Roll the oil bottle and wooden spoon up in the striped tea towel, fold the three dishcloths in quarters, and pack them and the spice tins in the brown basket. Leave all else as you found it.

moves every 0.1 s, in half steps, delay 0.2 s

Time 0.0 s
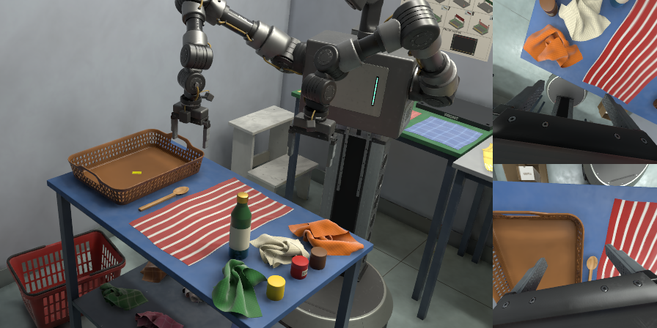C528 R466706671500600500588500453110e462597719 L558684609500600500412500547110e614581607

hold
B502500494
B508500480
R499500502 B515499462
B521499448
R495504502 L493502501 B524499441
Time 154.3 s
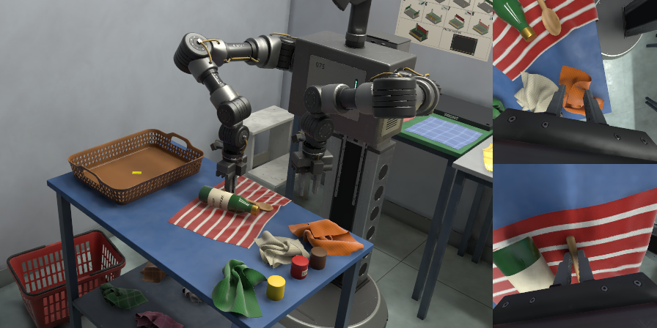C528 R502735641500600500554500584013e466629675 L559708602500600500596500529034e595614560

R500442500
R501446498501498498500
R500466496500484500500
R503488490500470500500e511482492
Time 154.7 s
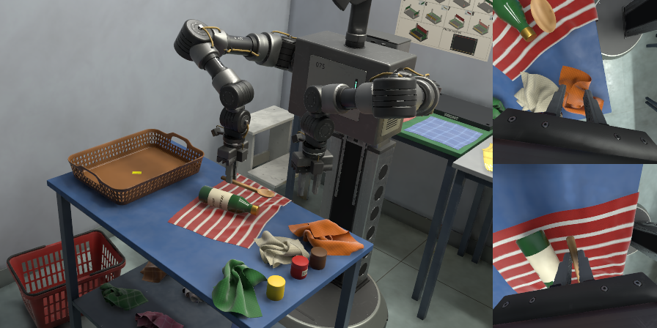C528 R502722641500600500555500583013e466619678 L559708602500600500596500529034e595614560

R505498487500464500500
R504498484500464500500
R503498486500464500500
R502498488500464500500
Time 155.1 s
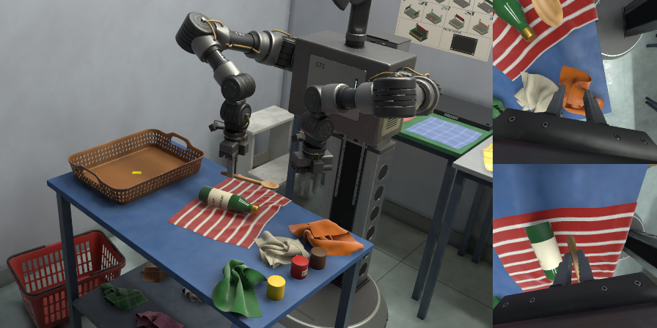C528 R503718639500600500539500592013e468615677 L559708602500600500596500529034e595614560

R502498488500462500500
R503498486500464500500
R505498487500464500500
R505498487500464500500
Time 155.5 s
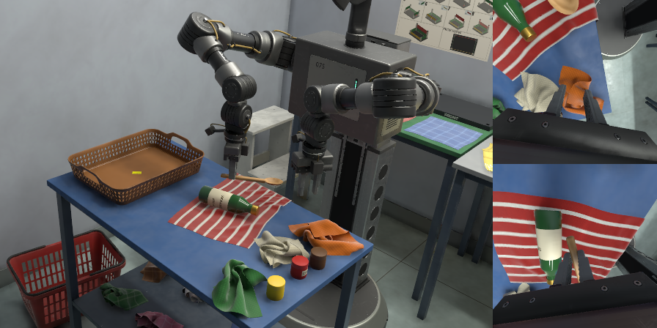C528 R503717636500600500512500599013e470614675 L559708602500600500596500529034e595614560

R503498486500464500500
R503498486498464499500e512490491
R505498487498464499500
R505496487500464500500
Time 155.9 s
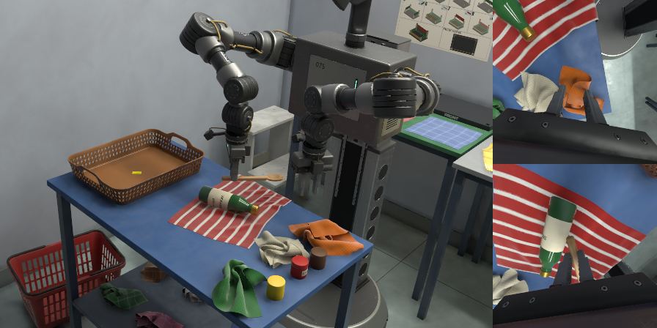C528 R504717633500600500485500599013e472614673 L559708602500600500596500529034e595614560

R502498488499464502500
R503498486500464500500
R505498487500464500500
R505498487500464500500
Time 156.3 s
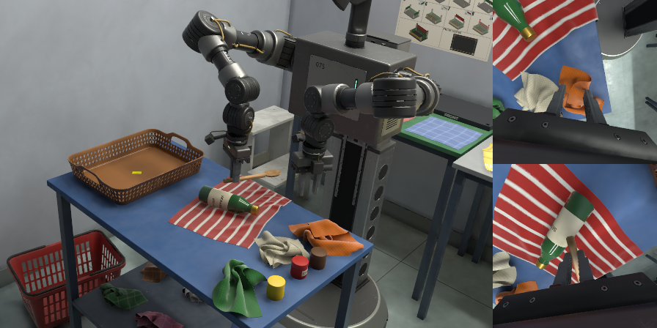C528 R505717630500600500458500591013e474612671 L559708602500600500596500529034e595614560

R503498486500464500500
R502496488500466500500
R502498492500480500500
hold
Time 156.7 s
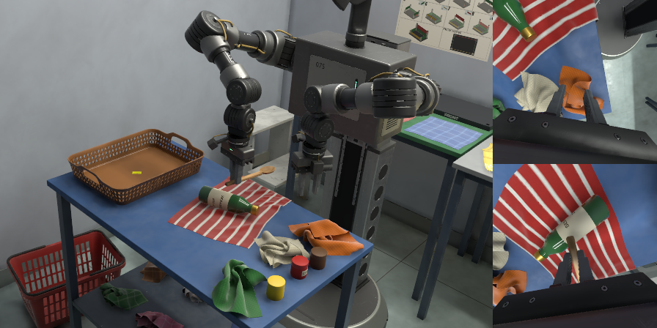C528 R506716627500600500435500576013e476611669 L559708602500600500596500529034e595614560

hold
hold
R502498496500484500500
R503498490500468500500
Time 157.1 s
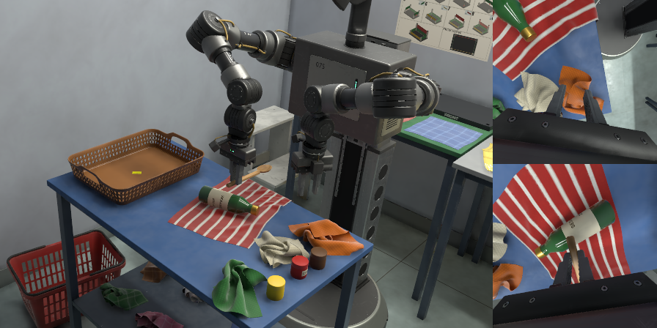C528 R506716626500600500429500570013e477611668 L559708602500600500596500529034e595614560

R503498486500464500500e515488490
R504498484500464500500
R504498484500462500500
R504500484498462499500
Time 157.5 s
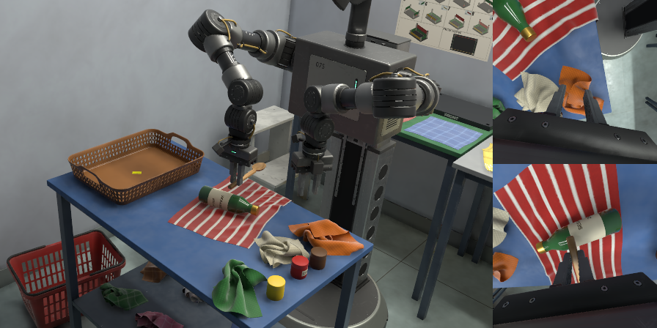C528 R506716624500600500415500553013e479609666 L559708602500600500596500529034e595614560

R502502483498462499500
R502502483500462500500
R504502484500462500500
R505500482500462500500
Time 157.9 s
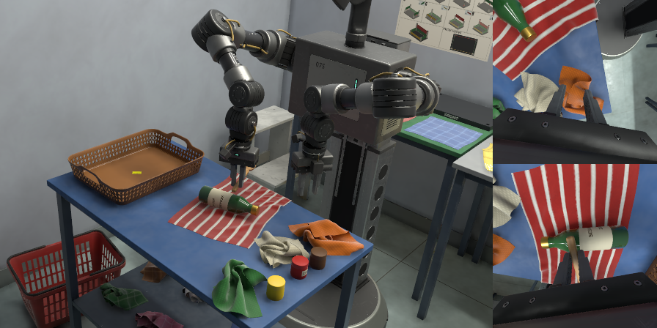C528 R507716620500600500404500526013e482609664 L559708602500600500596500529034e595614560

R503500481500462500500e507508490
R502502483499462502500e505512491
R504502484500462500500
R502502483500462500500
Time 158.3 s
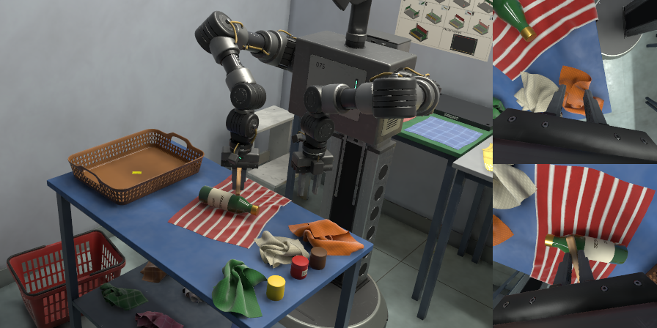C528 R508716616500600500400500498013e484609662 L559708602500600500596500529034e595614560

R502502483500460500500
R503502481500460500500
R505500482500462500500e507508490
R502500483500464500500e502512492
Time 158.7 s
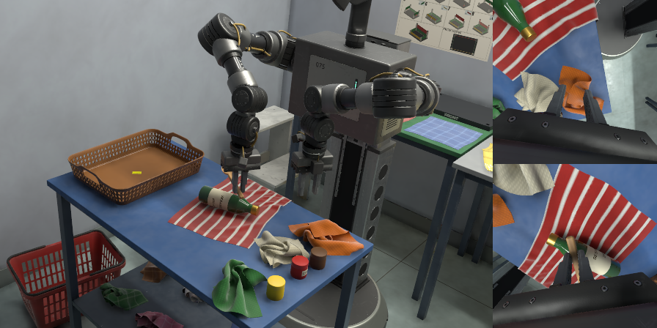C528 R508717613500600500405500468013e487610659 L559708602500600500596500529034e595614560

R502502483498462499500
R502502483500462500500
R504502484500462500500
R505500482499462502500e512504491
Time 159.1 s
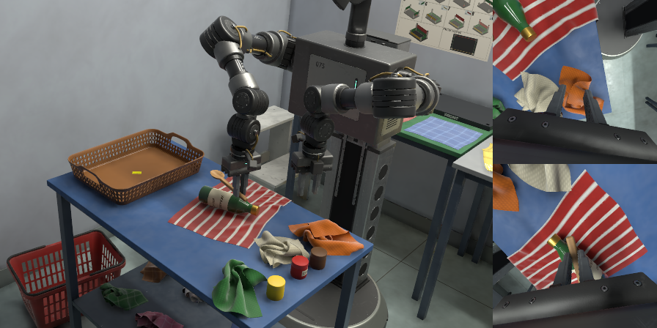C528 R509717609500600500418500443013e489611657 L559708602500600500596500529034e595614560

R502500483499460502500e506512492
R502502483500462500500
R502502483500462500500
R502504483500464500500e505514491
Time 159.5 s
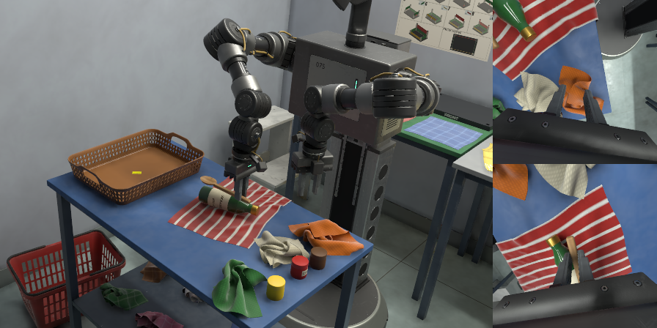C528 R510717605500600500438500422013e491612655 L559708602500600500596500529034e595614560

R503518490500478500500
R501532498
R500524500
hold
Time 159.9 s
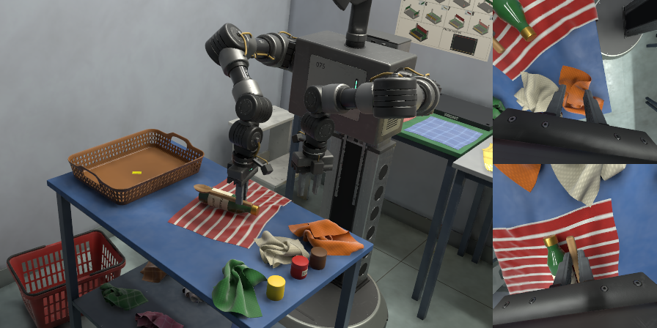C528 R510720602500600500455500411013e493616653 L559708602500600500596500529034e595614560

R500498500500500500500
hold
R500502500
R500518500
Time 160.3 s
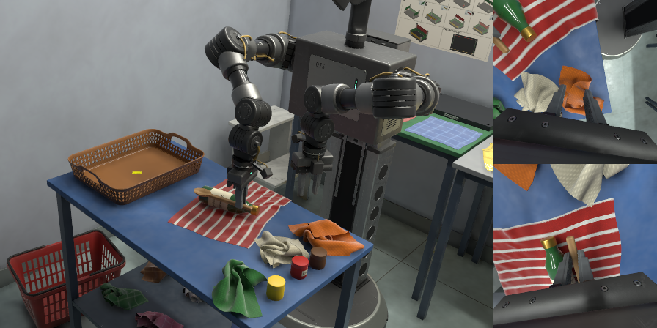C528 R510722602500600500455500411013e493618652 L559708602500600500596500529034e595614560

R500532500
R499540502e494538494
R499540502e488546498
R499540502500498500500
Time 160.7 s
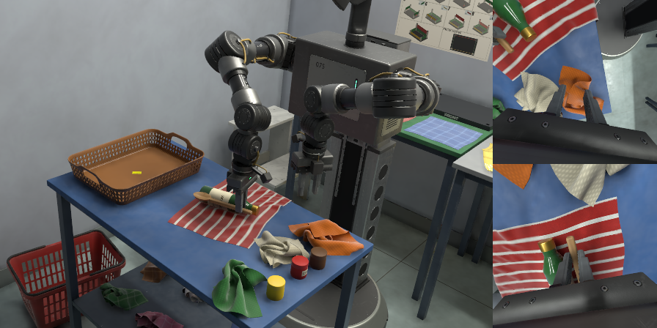C528 R510727602500600500455500410013e493620651 L559708602500600500596500529034e595614560

R500538500
R502526501500502500500
R503510504499506502500
R502504505499508502500
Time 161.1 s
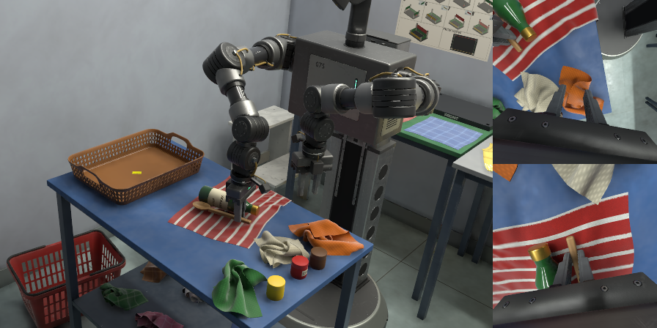C528 R510735602500600500456501410013e492629650 L559708602500600500596500529034e595614560

R503504506500506500500
R503502504501504498500
hold
hold
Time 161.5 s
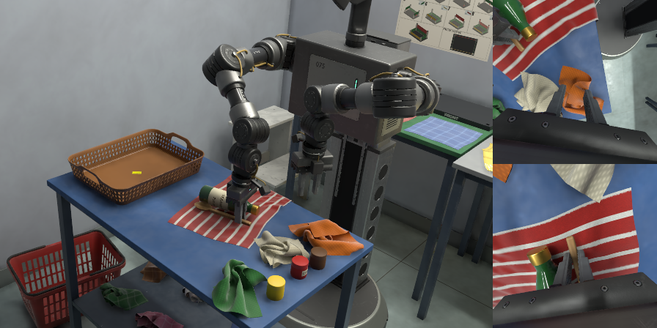C528 R511736603500600500452500412013e491631650 L559708602500600500596500529034e595614560

hold
R500500500499500502510
R499500497499500502509
hold
R497500496
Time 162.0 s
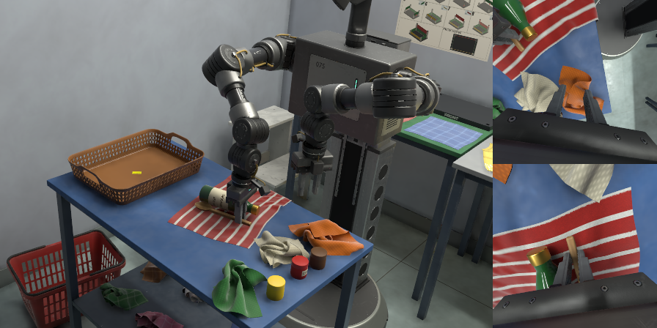C528 R510736603500600500451500413013e491631650 L559708602500600500596500529034e595614560

hold
hold
hold
hold
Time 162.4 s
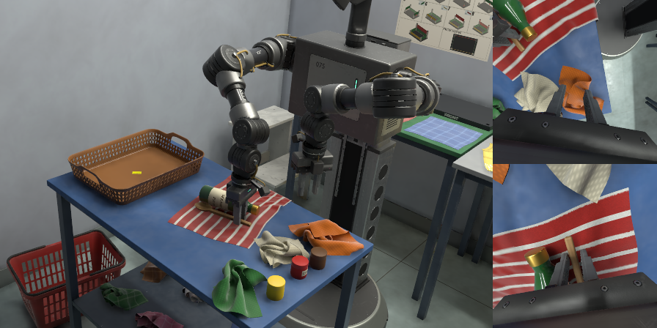C528 R510737603500600500451500413022e492631650 L559708602500600500596500529034e595614560

hold
R500482500500500500504 L500500500500500500492
R498466499
R498460499
R498462499
R498462499
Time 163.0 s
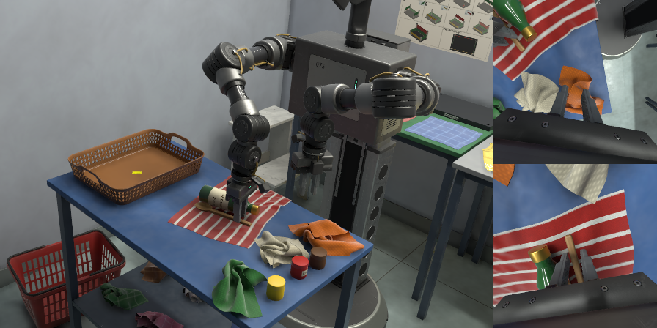C528 R510733602500600500451500413026e491628651 L559708602500600500596500529026e595614560

R498464499500502500500
R489476499500516500500
R479490500500530500500
R474498502501536498500
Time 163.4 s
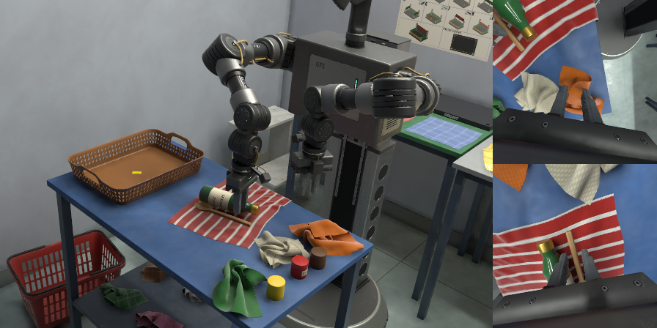C528 R510725602499600500451500413026e491622652 L559708602500600500596500529026e595614560

R475498500501536498500
R475498500500536500500
R474498502500536500500
R477498501500536500500
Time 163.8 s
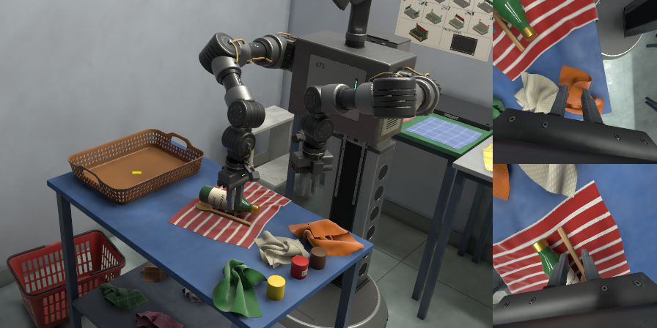C528 R505723602500600500431500427026e488623654 L559708602500600500596500529026e595614560

R475496500500536500500
R474496502500536500500
R477498501500536500500
R475498500500536500500
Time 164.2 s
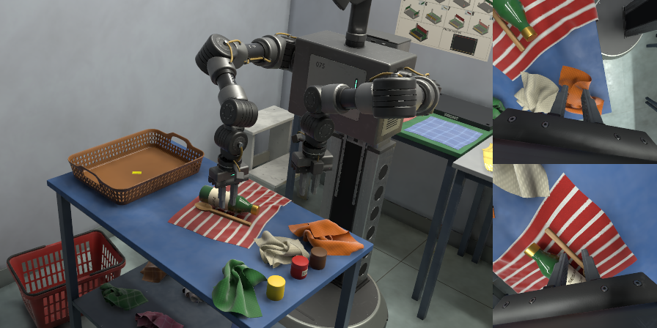C528 R499723602500600500414500449026e485625656 L559708602500600500596500529026e595614560

R475498500500536500500
R474498502500536500500
R474498502500536500500
R477496501500536500500
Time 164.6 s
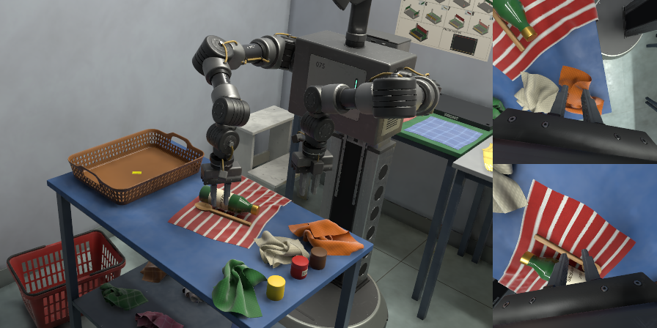C528 R494722602501600500404501474026e482627658 L559708602500600500596500529026e595614560

R475496500499536502500
R474496502499536502500
R477498501500534500500
R486500501501522498500
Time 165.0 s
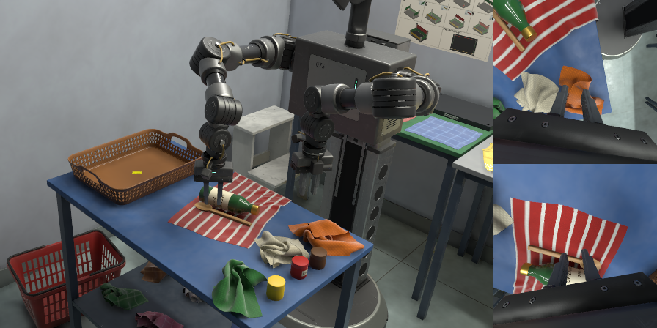C528 R488722603500600500400500501026e480628659 L559708602500600500596500529026e595614560

hold
hold
hold
hold
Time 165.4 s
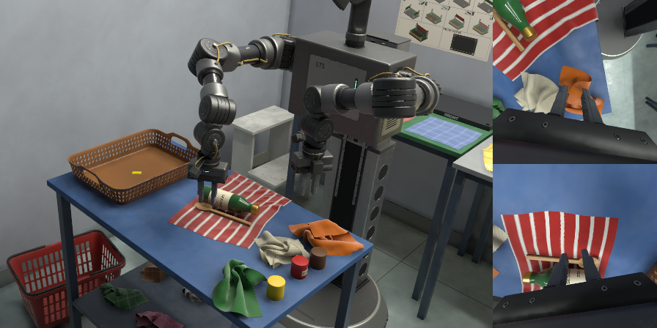C528 R485722603501600500402501518026e479629660 L559708602500600500596500529026e595614560

R489498499499514502500
R479496500500530500500
R474496502500536500500
R474498502500536500500
R477498501500536500500
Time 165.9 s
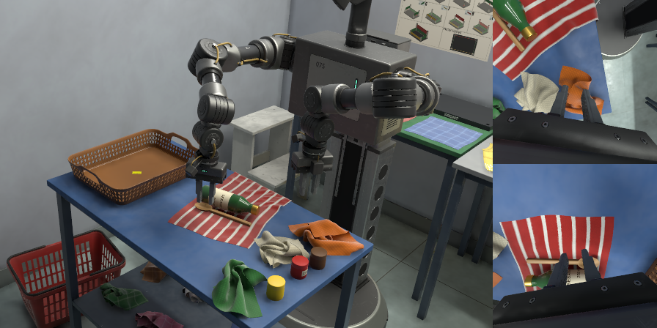C528 R483721603501600500404501528026e479630660 L559708602500600500596500529026e595614560

R479498500500536500500
R482502499502538501500
R485506499502538501500 L496500498500498500500
R488508498500538500500e501508498 L481508490500490500500
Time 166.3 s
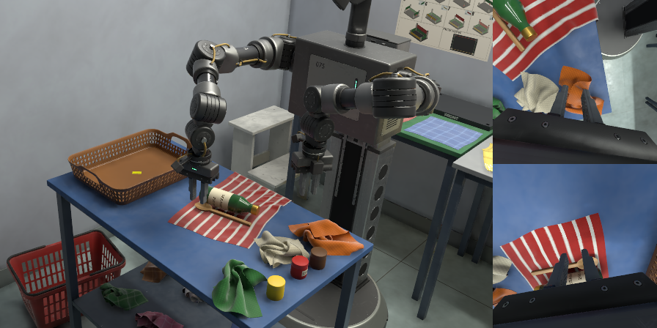C528 R478721603500600499415501553026e477632661 L559708602500600500596500529026e595614560

R489508499500538500500e504496497 L462516482500482500500
R488508498500538500500 L451520478500476500500
R488508496500538500500 L451520476500476500500
R489508499500538500500 L452522474500476500500
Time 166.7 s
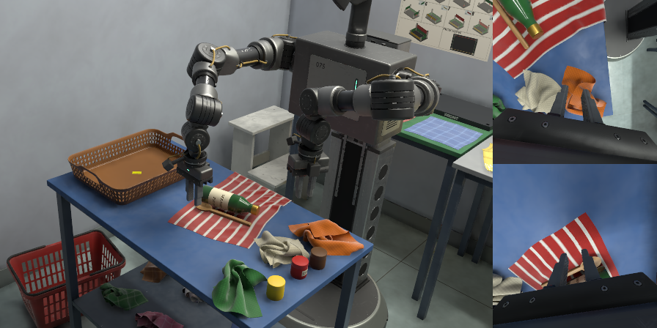C528 R475722603500600500434500575026e478633661 L554710600500600500593500535026e594616560

R489508499500538500500 L451520476500476500500
R489508499500538500500 L451520478499474502500
R488508498500538500500e505504496 L453520477499476502500
R488508498500538500500e505500496 L453520477500476500500
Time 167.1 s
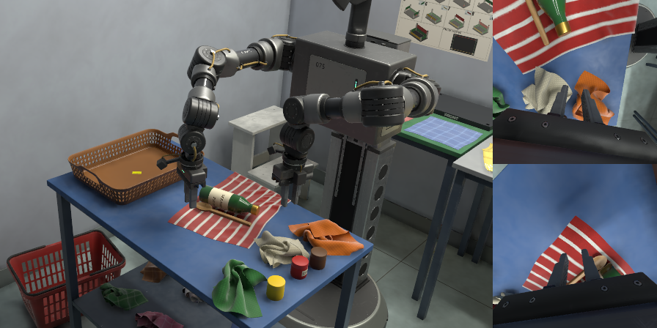C528 R472724602501600500458500591026e478636660 L544715594500600501585499552026e589621562

R490506497500538500500 L453518477500476500500
R489508499500538500500 L451520476497476501500
R489508499500538500500 L451520476497476501500
R489508499500538500500 L451520478499476502500
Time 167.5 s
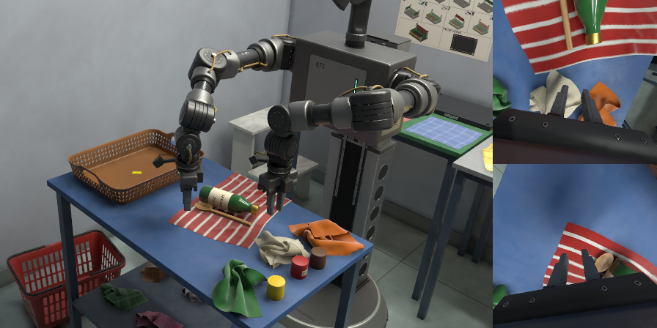C528 R470726602501600500486500599026e479637659 L533719590500600501574499567026e583625564

R490508497500538500500 L451520478500476500500
R490508497502538501500e507504490 L453520477500476500500
R490508497502538501500e509502491 L451520476499476502500e466516525
R488506498500538500500 L451520476499476502500
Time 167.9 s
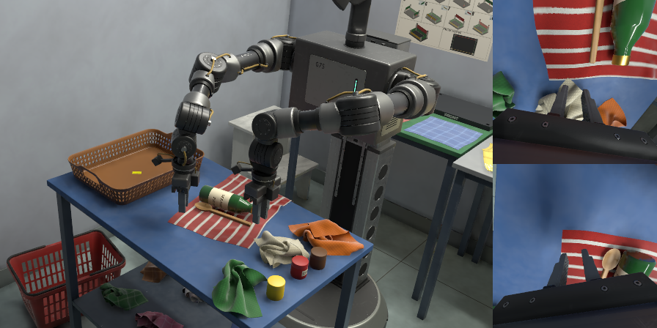C528 R467727601501600500514500599026e480640659 L523723584501600500561499579026e576630569

R488506498500536500500 L453514477499478502500
R495508502500522500500 L472514489500486500500
R498500499
L501500498
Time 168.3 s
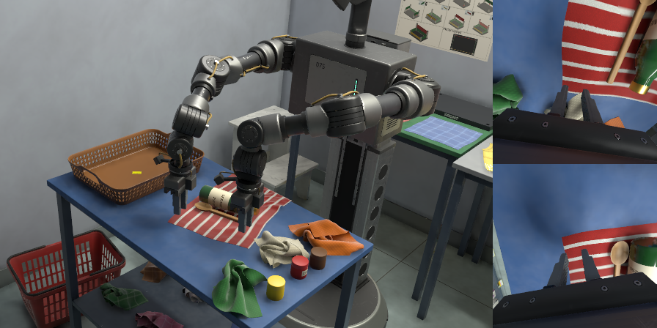C528 R465729601501600500542500591026e482642657 L513727579500600500546499589026e569635576

hold
hold
hold
R503510499 L500512500
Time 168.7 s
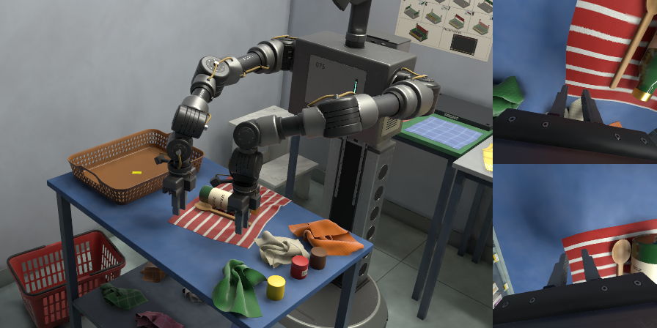C528 R465729601501600500544500590026e482642657 L511728579500600500544499590026e568636577

R508520498 L500522500
R512524495 L500528500
R512524495 L500528500499500502500
R512524495 L500528500
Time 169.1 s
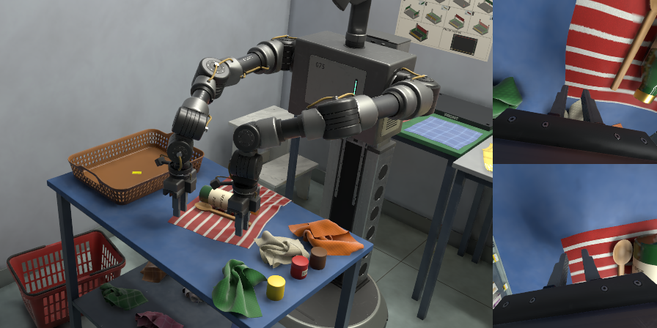C528 R466731600501600500544500590026e482644657 L511730579500600500544500590026e568637577

R509520496 L500524500
R505512498 L499514502
L500504500
L500500500
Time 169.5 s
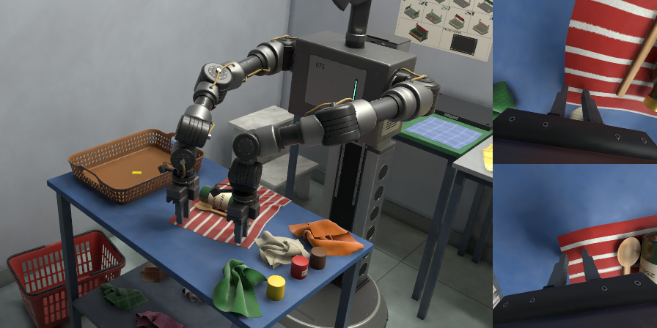C528 R468736599501600500544500590026e484647655 L511736579500600500544500590026e567642577

hold
hold
R500502500 L500502500
R500506500502500501500 L500504500
R502506501 L500504500
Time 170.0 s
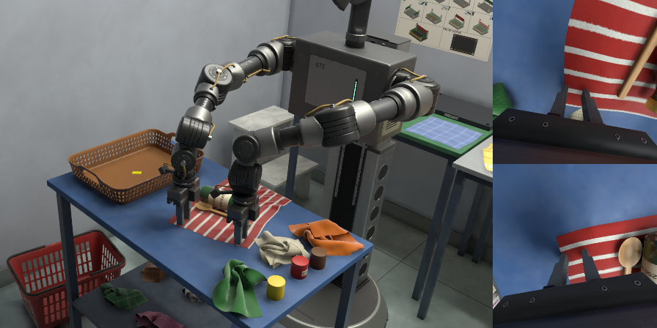C528 R468737599501600500544500590026e484648655 L511737579500600500544500590026e567642577

R502506501 L500504500
R500506500 L500506500
L500506500
R500506500500500500500
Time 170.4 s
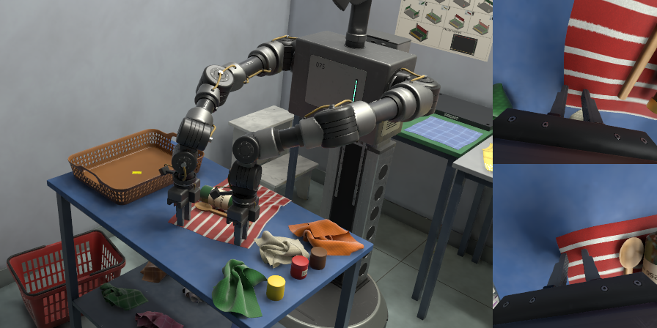C528 R468738599500600500544500590026e485648654 L511738579499600500544500590026e567643577

hold
hold
R500506500500500500497 L500506500500500500497
hold
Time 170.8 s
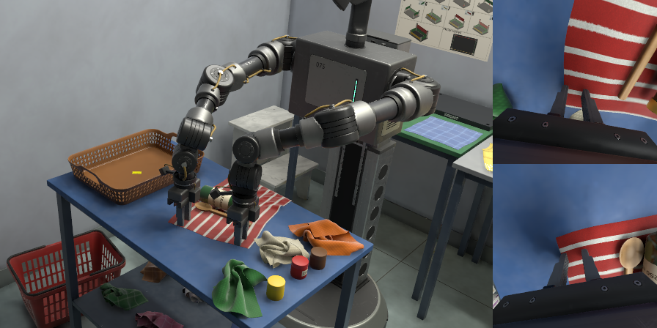C528 R468738599500600500544500590026e485648654 L511738579499600500544501590026e567643578

R500506500501500498497
R500506500501500498497
R500506500500500500497 L500506500501500498497
hold
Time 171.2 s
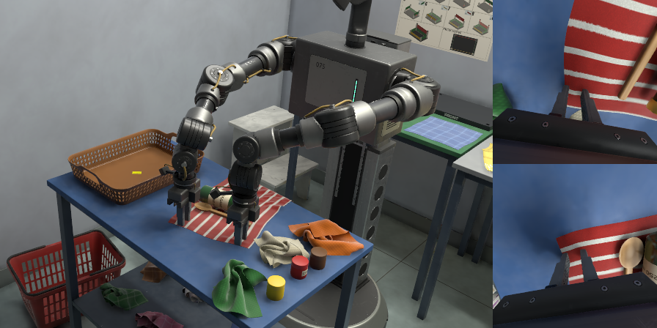C528 R468738599500600500544500590021e485648655 L511738579499600500544501590023e567643577

R499508502501500498497 L500506500500500500497
hold
R499506502502500501497 L502506501500500500497
hold
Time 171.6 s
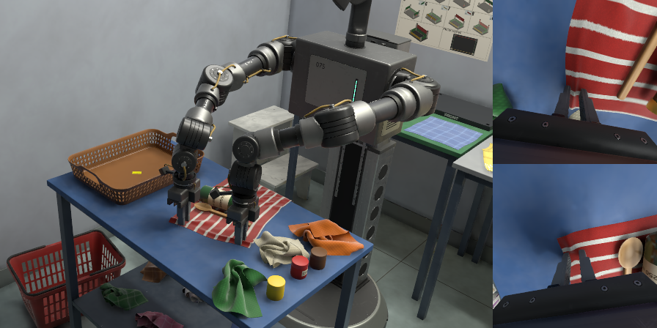C528 R468738599500600499544500590017e485648655 L511738579499600499544501590018e567643578

R499506502500500500497 L500508500501500498497
L500506500
R500508500501500498497 L500506500500500500497
hold
